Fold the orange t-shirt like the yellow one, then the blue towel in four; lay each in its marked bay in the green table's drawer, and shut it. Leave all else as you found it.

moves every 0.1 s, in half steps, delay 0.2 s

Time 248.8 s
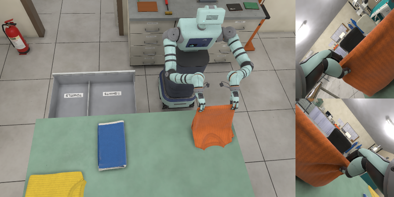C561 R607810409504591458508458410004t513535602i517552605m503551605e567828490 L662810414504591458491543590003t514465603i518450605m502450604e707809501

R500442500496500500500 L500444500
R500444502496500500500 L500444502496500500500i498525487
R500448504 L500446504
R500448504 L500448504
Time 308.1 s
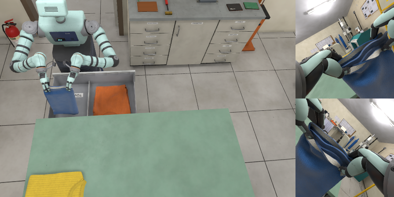C561 R356811436514592462515460409007t515534603i519554606m503553605e285821490 L388811439469586459492541591004t515463602i517447605m503447605e455822511

R503528470 L503528470
R501524470 L503526470
R500524472 L502524472500500500500
R502524474500500500500 L502522474
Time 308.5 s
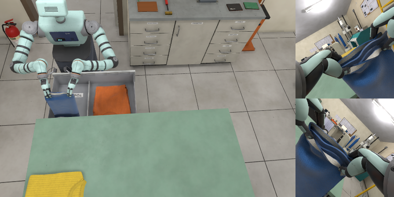C561 R357819429513592463515462409007t515534603i519553606m503553605e285822491 L388819431470587460492540591004t515463602i517447605m503447605e453824511

R502520476 L502520476500500500500
R500516478502500500500 L502518478
R502516480 L502516480500500500500
R502516482 L502514482
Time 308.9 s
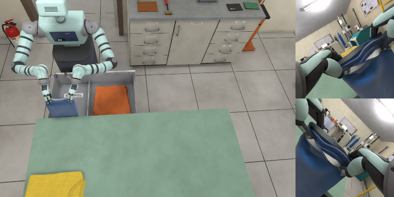C561 R357825422513592464516462409007t515534603i519553606m503553605e287823491 L389825425470587461492539592004t515463602i517447605m503447605e450826510

R500514482 L501514484500500500500
R499510484 L501512484502500500500
R501508488500500500500 L501508486
R501504494 L501502492
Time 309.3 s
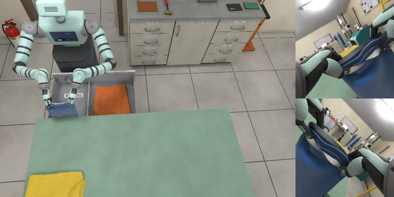C561 R358829417513593465516463408007t515534603i519553606m503553605e288823491 L389829420470587461492538592004t515463602i517447605m503447605e449826510

L500498500
hold
hold
hold
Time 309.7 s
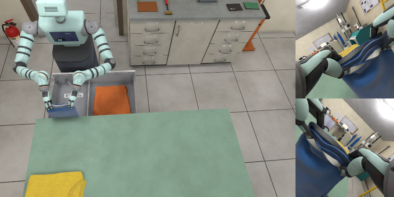C561 R358830416513593465516463408007t515534603i519553606m503553605e289823491 L389830418470587462492538592004t515463602i517447605m503447605e448826509

hold
hold
hold
hold
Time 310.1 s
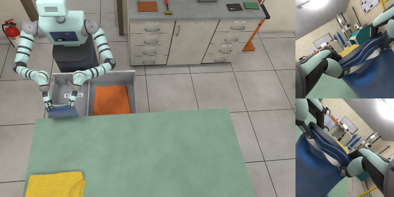C561 R358830416513593465516463408007t515534603i519553606m503553605e289823491 L389830419470587462492538592004t515463602i517447605m503447605e448826509

hold
hold
hold
hold
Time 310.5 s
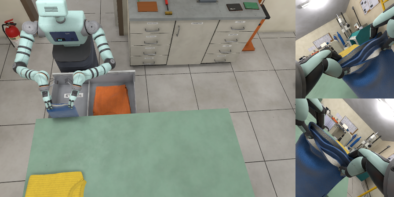C561 R358830416513593465516463408007t515534603i519553606m503553605e289823491 L389830419470587462492538592004t515463602i517447605m503447605e448826509

hold
hold
hold
hold
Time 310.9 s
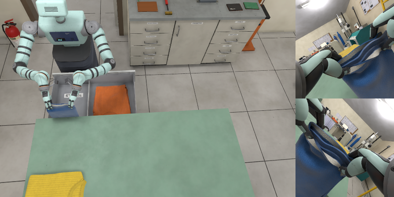C561 R358830416513593465516463408007t515534603i519553606m503553605e289823491 L389830419470587462492538592004t515463602i517447605m503447605e448826509

hold
hold
hold
hold
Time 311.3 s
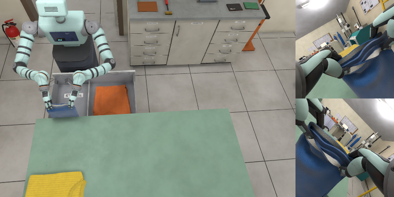C561 R358830416513593465516463408007t515534603i519553606m503553605e289823491 L389830419470587462492538592004t515463602i517447605m503447605e448826509

hold
hold
hold
hold
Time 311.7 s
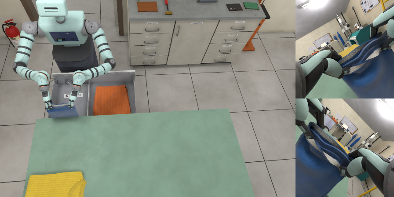C561 R358830416513593465516463408007t515534603i519553606m503553605e289823491 L389830419470587462492538592004t515463602i517447605m503447605e448826509

R498504502 L500506502
R498514500 L500514502
R498520500 L498518502
R498520502 L498522502
R499520506 L498522504
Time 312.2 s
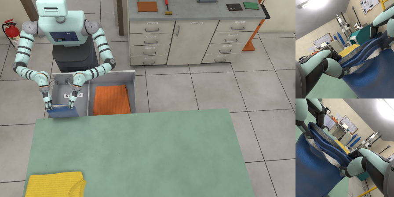C561 R358833415513593465516463408007t515534603i519553606m503553605e288825491 L389833418470587462492538592004t515463602i517447605m503447605e448828510

R497522510 L497522510
R496524518 L496522518
R496524526 L496524524
R496522528m501487494 L496522528e511514513
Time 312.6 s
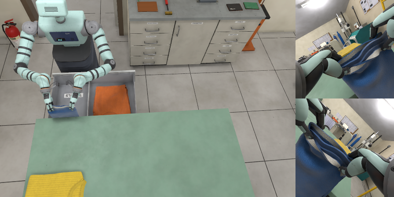C561 R357839416513593465516463408007t515534603i519553606m503553605e287828493 L389839419470587462492538592004t515463602i517447605m503447605e448832512

R495520530502500500500 L497522530e511514515
R495520532 L497520532502502500500
R495522534502500500500 L495522536
R495524534504500500500e487514511 L495524536
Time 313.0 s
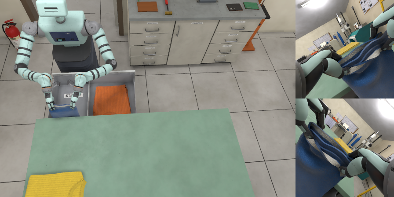C561 R357844422513593466516464408007t515534603i519553606m504553605e284833496 L388844425470587462492538592004t515463602i517447605m503447605e451836516

R495524534e487514509 L495524532504500500500
R495528532504500500500 L495528530506502501500
R498532528506498501500 L498532528504502498500
R498532528 L498532528504502498500
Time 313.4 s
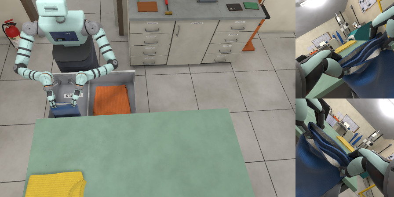C561 R356851430513594467516466407007t515534603i519553606m504553605e281838499 L387851432469588464493536593004t515463602i517447605m503447605e452841520

R495532530504500500500 L495534530506502501500
R495532532506500502500 L495532532506502501500
R497530532508500503500 L497530532506502499500
R497528532506500501500 L497528532506502499500
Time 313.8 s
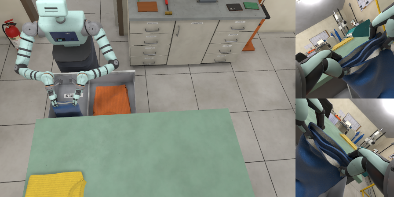C561 R355859436513595471516469406007t515534603i519553606m504552605e279842502 L386859439469589468494532594004t515464602i517448605m503447605e453845524

R497526534506498501500i497474487 L497526534506502501500
R497524536506498502500 L497524536506502501500e509508517
R497524536506500502500t503534479 L497524536506502499500e509506515
R497522534508500501500 L495522534506502499500m501513494
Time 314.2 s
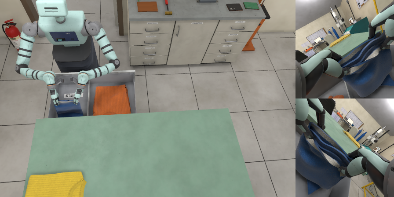C561 R354866443512596476517474405007t515533603i519553606m504552605e278847506 L386866446469591472496528596004t515464602i517448605m503447605e455848529

R497522534508500501500e491510511 L495522534506502501500
R495520534506500501500 L497520534506502501500
R495516532506500502500 L497518532506502499500
R497516530508498503500 L495516530506504499500t503470481
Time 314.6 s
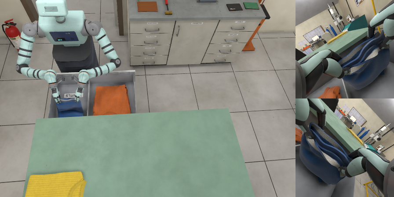C561 R354872451511597480518479404007t515533603i519553605m504552605e276850509 L385872453469592477497524597004t515464602i517448605m504447605e456851533

R497516530508498501500 L497516530506504501500
R498514528506500501500 L498514528506502501500
R498512526506500501500 L498512526506502499500
R498512524506500502500 L498512524506502499500
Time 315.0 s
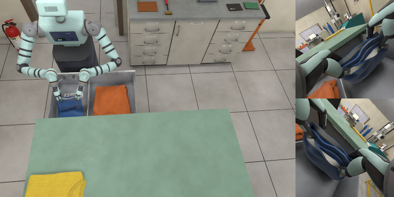C561 R353876457510598485518484403007t515533603i519553605m504552605e275852512 L385876460468593481499519598004t515464602i517448605m504448605e457852536

R498510524504500502500 L496510522
R498508522504500500500 L496508522504500500500
R496506518504500500500 L498506520504502500500
R497502510
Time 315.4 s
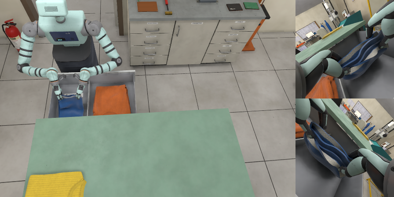C561 R353879462509599489518488403007t515533604i519552605m504552605e275854515 L384879465469594485500516599004t515464602i517448605m504448605e458854538

R500500504 L500498504502500500500
R500498502
hold
hold
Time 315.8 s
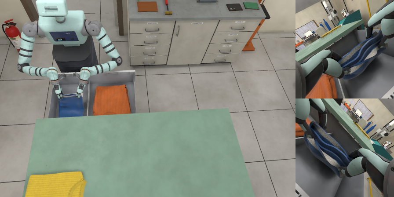C561 R352880464509599490518489402007t515533604i519552605m504552605e275855515 L384880467469594487501514599004t515464602i517448605m504448605e458854539

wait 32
R499502508 L499502508
R499508516502498500500 L499508516502500498500
R496510520504498500500e494500503 L496512520504502498500
R496512522506500501500e496502504 L496514522504502500500
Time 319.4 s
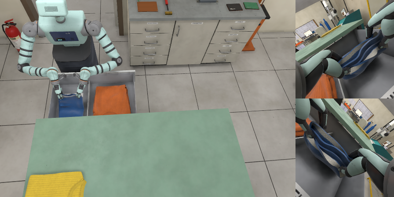C561 R352881465509599491519489402007t515533604i519552605m504552605e274856516 L384881468469594487501514599004t515464602i517448605m504448605e458855540

R498516526506500501500e497506510 L498516526506502501500
R498518528506500502500 L498518528506502501500
R496520528506500502500 L496520528506502501500
R495522530506500501500 L495522530506502499500e503504508
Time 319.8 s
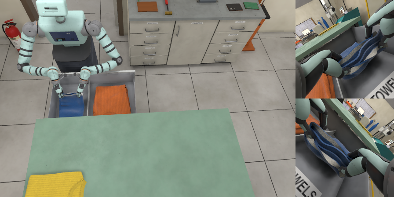C561 R352885470508600495519493402006t515533604i519552605m504552604e273857519 L383885473469595491502510600004t515464602i517448605m504448605e458856543

R495522530508500501500 L495522530506502499500
R497522530508498503500 L495522530506502499500
R497524530508498503500 L495522530508504501500
R495522530506500501500m500488495 L495522530508504501500
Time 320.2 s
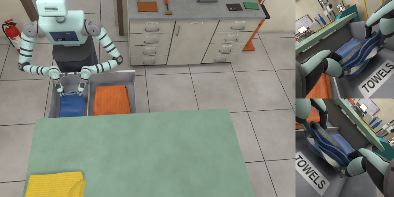C561 R351890476507600500519499402006t515533604i519552605m504551604e273859522 L382891479469595496503505600004t515464603i517448605m504448605e459857546

R496522528506500501500 L498522528506502499500
R496522526508500501500 L498522526506502499500
R498520522508500501500 L498520522506502501500
R498518520506498502500e498500502 L498518520506502501500
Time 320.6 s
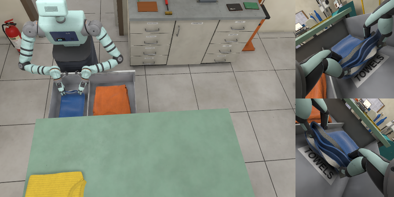C561 R350896483506600505520504402006t515533604i519552605m504551604e272862526 L382896486469595502505500600004t515464603i517448605m504448605e459859549

R498514518506498502500 L497516516506502499500
R499512514506500501500 L497512514506502499500
hold
hold
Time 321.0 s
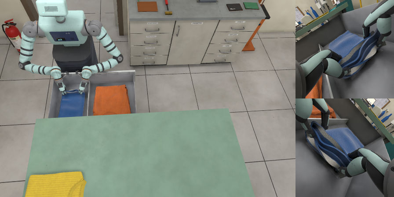C561 R350901487505599510520509402006t515532604i519551605m504550604e271862527 L381901490470595507507495600004t515465603i517448605m504448605e459860551

L500498502
hold
R498498502
hold
Rt502531484i498479491m500491496 Lt503472483i499522490m500511495
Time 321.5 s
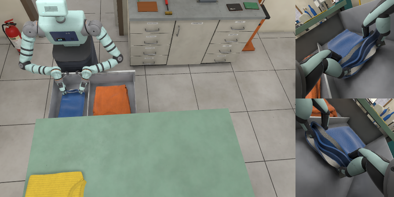C561 R350901487505599511520510403006t515532604i519551605m504550604e271862527 L381901490470595508507494600004t515465603i517448605m504448605e459860551

R500496504t501527487i498482493m500492497 Lt502474486i499520492m500510496
R499498506502500500500t501523489i499484494m500493497 L500498504502500500500t501478488i499518493m500509496
R499498506t500513495i500489497m500496499 L499498506t499489496i497511497m499506498
R499498506504500502500t498496499i500501499m500503500 L499498506504502500500t496507501i496499500m499498500
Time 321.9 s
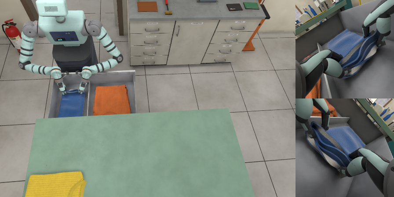C561 R350901488505599512520510403007t515532604i518552605m504551605e271862528 L381901491470595508507494600004t517466603i523450605m505448605e459860551

R499498506t498493500i500503500m500504501 L499498508t497510501i499496500
R499498506504500500500t498493500i500504500m500504501 L499498508502502500500t498512501i499495500m500496500
R499498508t498492500i500506501m500507501 L499498506502502500500t498513500i499491500m500494500
R499498506502500500500t498492500i500506500m500506500 L500498504504500500500t499507500i500496500m500496500
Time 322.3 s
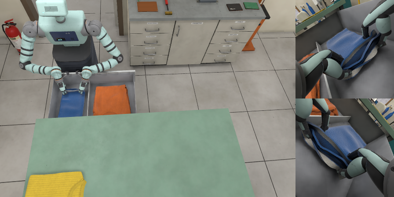C561 R350902489504599514520513403017t514525605i518555605m503554605e272863528 L381902492470595511508491599016t513474604i518446605m504446605e459859551

R500498504502500500500t499491500i500508500m500508500 L500498504t500508500i500493500m500492500
R499498508504498500500t500494500 L499496508502502498500t500504500i500495500
R499496514506498501500 L499496514506502499500
R497494516508500501500t501499500i500501500 L496494518508502499500
